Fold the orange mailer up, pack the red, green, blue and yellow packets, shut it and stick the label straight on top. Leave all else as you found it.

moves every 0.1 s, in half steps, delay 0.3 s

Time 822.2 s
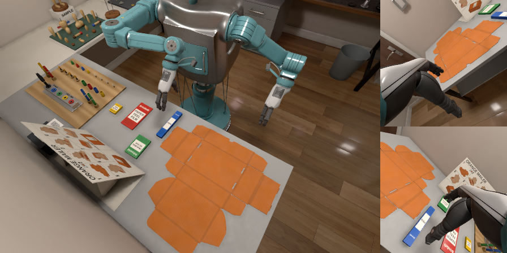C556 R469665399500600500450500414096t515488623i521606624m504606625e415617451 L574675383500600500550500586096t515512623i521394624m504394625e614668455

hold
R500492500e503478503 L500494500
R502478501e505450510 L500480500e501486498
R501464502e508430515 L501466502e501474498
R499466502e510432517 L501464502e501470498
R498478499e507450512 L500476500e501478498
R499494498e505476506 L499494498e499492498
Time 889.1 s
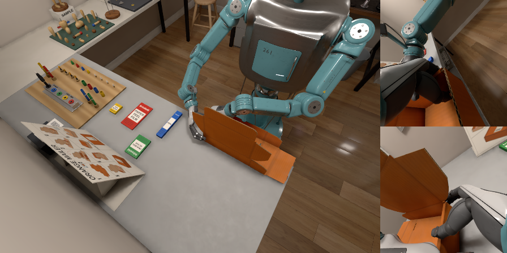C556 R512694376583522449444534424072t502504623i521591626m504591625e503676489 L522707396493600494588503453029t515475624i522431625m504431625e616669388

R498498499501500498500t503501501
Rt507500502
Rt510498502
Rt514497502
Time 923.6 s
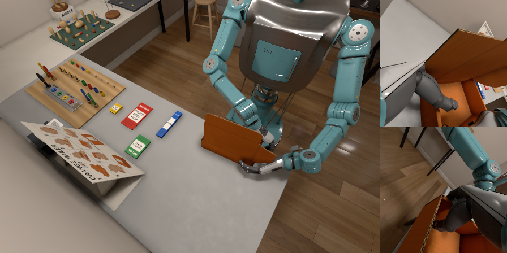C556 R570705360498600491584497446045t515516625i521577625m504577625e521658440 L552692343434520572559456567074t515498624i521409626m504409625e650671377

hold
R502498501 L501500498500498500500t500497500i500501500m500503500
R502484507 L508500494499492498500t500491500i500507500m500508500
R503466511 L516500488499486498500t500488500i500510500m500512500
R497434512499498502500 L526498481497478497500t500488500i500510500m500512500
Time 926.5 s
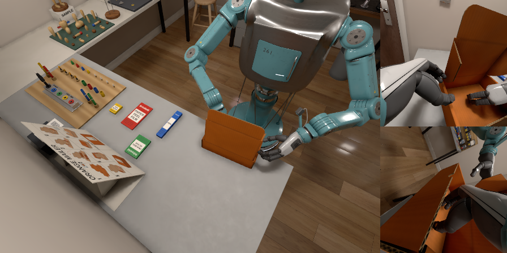C556 R534708369485591461588495453046t513516624i521576625m504577625e499663464 L564684350430564530539500592046t515483624i520422626m504423625e671675385

Rt506502501 L450500494500468500500
L459502490502474501500i501498501
L471502492502482501500i501497501
Rt507502500i501500501 L494502500500498500500
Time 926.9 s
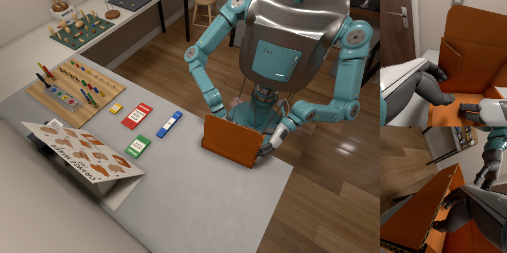C556 R533708369484591461588495452045t513517624i521577625m504577625e499662464 L554683351424564511514500599043t515483624i521427625m504423625e655683393

L514500508500514500500i501497500m501500500
L532500518500526500500i500497500
L541498522501534498500i500497500e575476470
Rt507503500i500501500 L542490527498536493500i500497500e572466460
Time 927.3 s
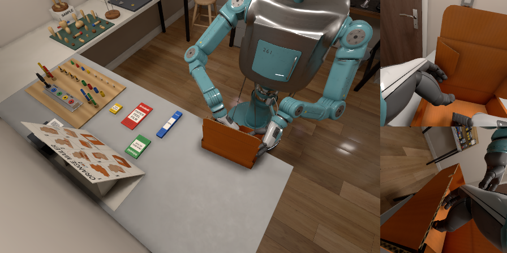C556 R533708368484591461588495452045t514517625i521577626m504577625e499662464 L550683351423564505507500600044t515483624i522425626m504423625e653684394

L540484528497534489500i500498500e560462459
L537478531495530482500
R499516502 L538472534490528476500i499500500
R500506500501504496500 L550464535487522467500i499501500
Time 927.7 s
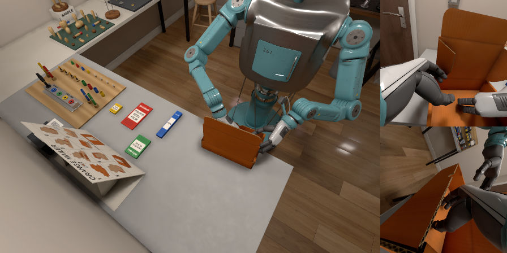C556 R533708368484591461588495453045t514516624i521577626m504577625e499663464 L559681357429567522530500595045t515483624i522422625m505423625e667678387

R501496498502510494500t508503500 L563460535481516459500
R501492490501524490500 L567458528476518460500i500501500
R499494481498540485500i500499500 L563462518473524463500
R499500475497552480500t501501500 L552472507473536469500
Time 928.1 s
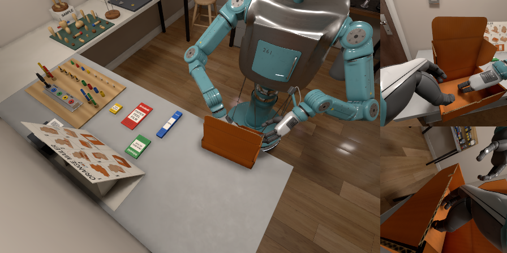C556 R533707368484591462587494451045t516517624i521577626m504577625e499663464 L570675364448581527546500589045t515483624i521422625m505423625e672669378

R498504472497556480500t499500500 L542480498474546474500
R496508470497554480500t498500500 L537482494476550476500
R492510469497550482500t498500500 L535484494477550479500
R485512466497534489500t498500500 L533486495477548479500
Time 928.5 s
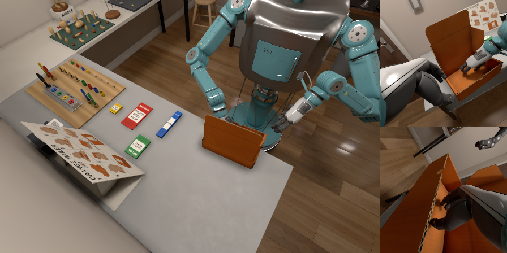C556 R533706364484593466567485427043t521518625i521577626m504577625e503667465 L583669367475595517565503576045t515483624i521423625m505423625e676658371

R478512462498518493500t498500500 L531486494478544481500
R471512458 L520492495485530487500
R467512457500502500500 L509496496494516492500
R467512457t499499500
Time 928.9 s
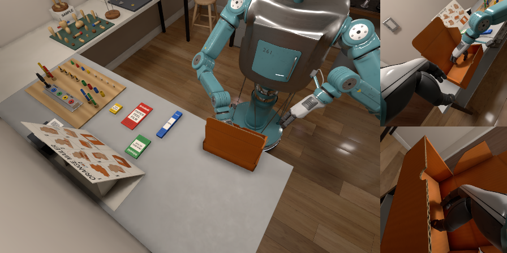C556 R531706358484594470541478411044t517518624i521577626m504577625e510671461 L592665366495600505588502548045t515483624i521423625m505423625e681650369

R467512457
R466512459
R466512459t498498501
R467510461t498497501
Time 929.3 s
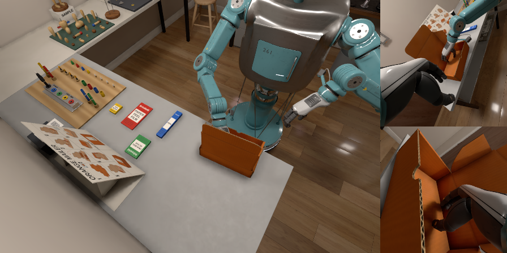C556 R525706349484594470539478410043t516518624i521577626m504577625e511666453 L594664366500600500593500538045t515483624i521423625m505423625e681648368

R472506467
R486492485
R500468506
R513426520t500499500
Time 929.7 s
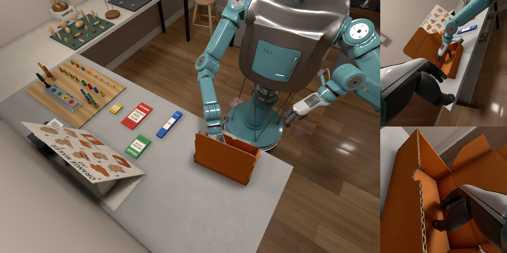C556 R519706340484594471539479410044t515518624i521577626m504577625e514660446 L594664366500600501592500538045t515483624i521423625m505423625e681648368

R520396533t501500500 L502500501
R517396551502502499500t501501500
R508412573506508495500
R498434599511512491500e447496560
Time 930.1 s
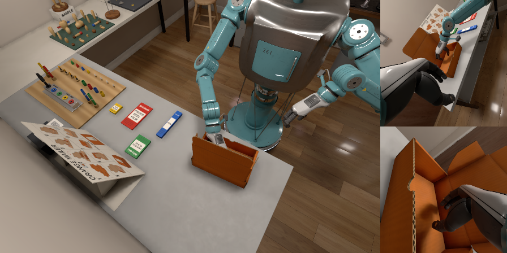C556 R520696342484594470539478411046t514516625i521577626m504577625e509659449 L594664366500600501592500538045t515483624i521423625m505423625e681648368

R490454620516516488500
R487466630516518488500
R487468632516518488500
R487466632518518487500
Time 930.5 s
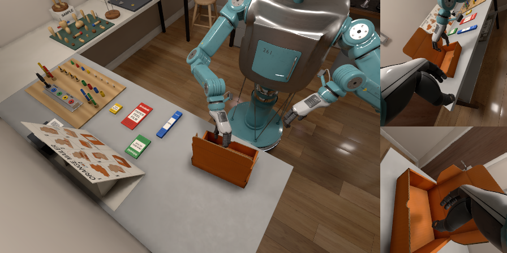C556 R521679360486596475532481407045t515516625i521577626m504577625e498659461 L594664365500600501592500538045t515483624i521423625m505423625e682648368

R487466632518518487500
R487466632518518487500
R486468627518518489500
R488474605515514490500
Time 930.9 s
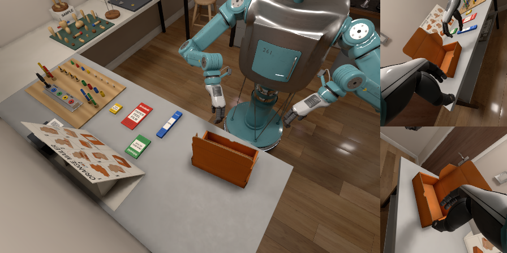C556 R519671388492599487518489402045t515517625i521577626m504577625e489657478 L594664366500600501592500538045t515483624i521423625m505423625e682648368

R492482577510510493500
R497492541507506496500
R498498514
hold
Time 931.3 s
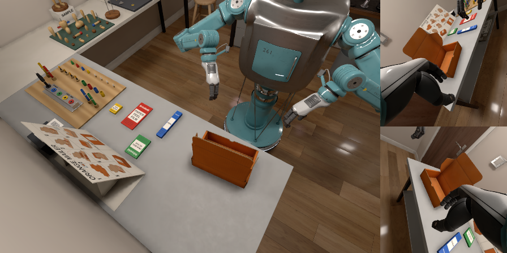C556 R516665412499600498505498400045t515517625i521577626m504577625e484652494 L594664366500600501592500538045t515483624i521423625m505423625e682648368

hold
R500500500
B503495498
B506486493
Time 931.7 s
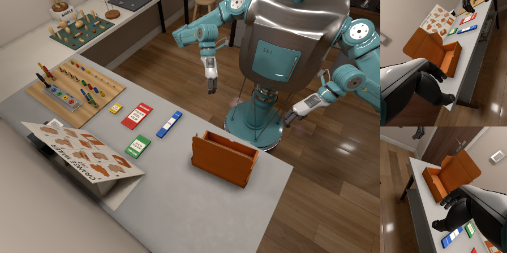C556 R516664416500600500504500400045t515517625i521577626m504577625e483652495 L594664365500600501592500538045t515483624i521423625m505423625e682648368

B510476488
B514467483
B517459479
B519452476
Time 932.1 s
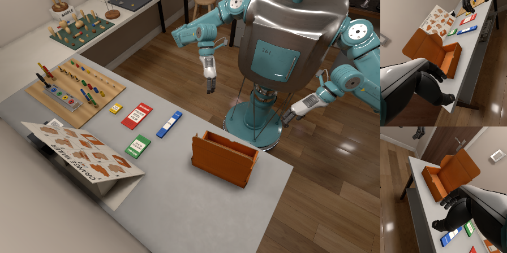C556 R511664418500600500502500400045t515517625i521577626m504577625e478652498 L589665366500600501593500537045t515483624i521423625m505423625e673648368

B521446474
B523442471
B524439469
B525438469
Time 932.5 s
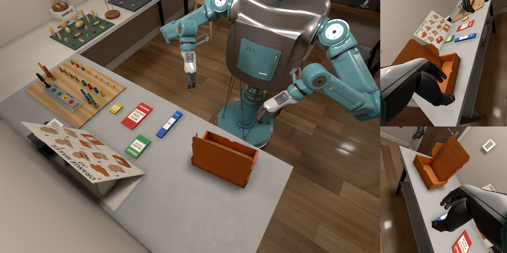C556 R487664429500600500496500400045t515517625i521577626m504577625e458652512 L561664372500600501595500531045t515483624i521423625m505423625e643648368

B524439470
B523441471
B522445472
B520450475
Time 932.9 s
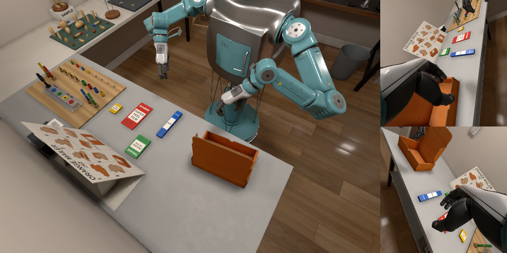C556 R454664447500600500486500401045t515517625i521577626m504577625e433652533 L522664384500600501598500522045t515483624i521423625m505423625e604648372

B517456478
B514464482
B511473486
B508483491
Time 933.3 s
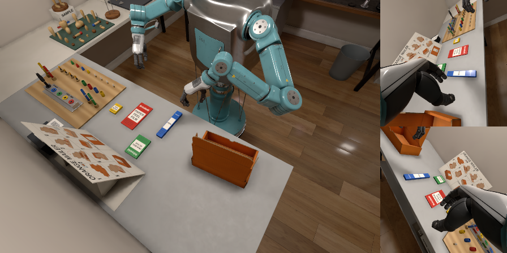C556 R427665466500600500478500402045t515517625i521577626m504577625e414652553 L489665397501600501599499513045t515483624i521423625m505423625e572648379

L502500499 B504493496
hold
hold
hold
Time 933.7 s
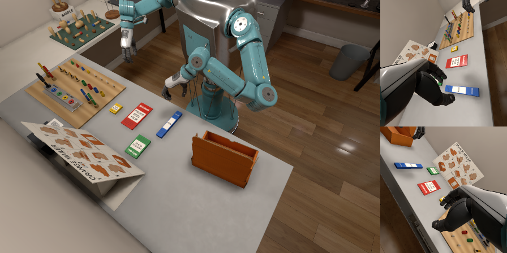C556 R415665475500600500475500403045t515517625i521577626m504577625e407652560 L475664404501600500600499510045t515483624i521423625m505423625e559648381

hold
hold
hold
L477504508500510500500t500505500i500496500m500495500
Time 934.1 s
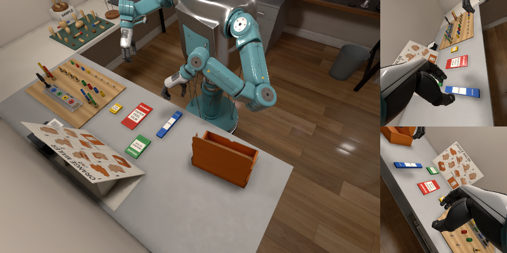C556 R415664475500600500475500403045t515517625i521577626m504577625e407652560 L476664404500600501600500510045t515483624i521423625m505423625e560648381

L451508519500520500500t500511500i500490500m500490500
L422512532500532500500t500516500i500485500m500485500
L401514538500540500500t500518500i500482500m500483500
L392516543499544502500t501515500i500482499m500482500
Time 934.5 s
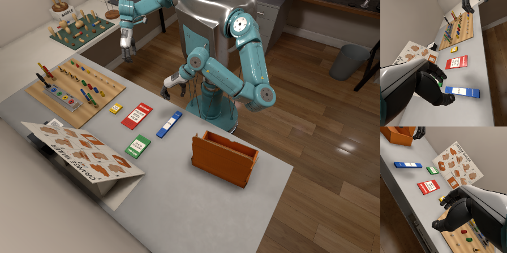C556 R415664475500600500475500403045t515517625i521577626m504577625e407652560 L472665405500600501600500505049t515485624i521421625m505421625e554650381

L390516543499544502500t501512499
L392516543499544502500t500507499
L392518542499544502500
L399528531499538502500
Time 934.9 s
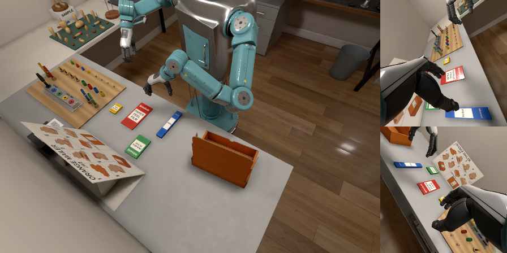C556 R415664475500600500475500403045t515517625i521577626m504577625e407652560 L452668413501600501597499476091t515505624i521399625m504400625e531653385

L413540514499532502500
L433564487499520502500
L450582463
L469578458
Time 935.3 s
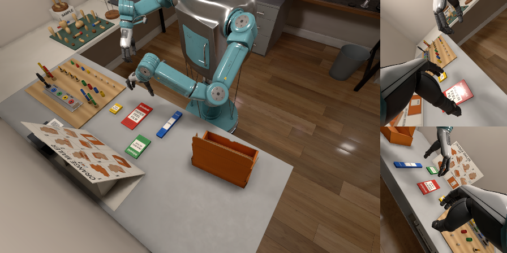C556 R415664475500600500475500403045t515517625i521577626m504577625e407652560 L429673421501600500586499448096t515510623i521396625m504396625e511651394

L480558467
L491532481
hold
hold
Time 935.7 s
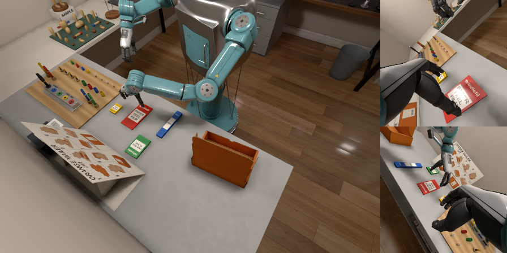C556 R415664475500600500475500403045t515517625i521577626m504577625e407652560 L420688415501600500582500443096t515510623i521396625m504396625e507653398

hold
hold
hold
hold
hold
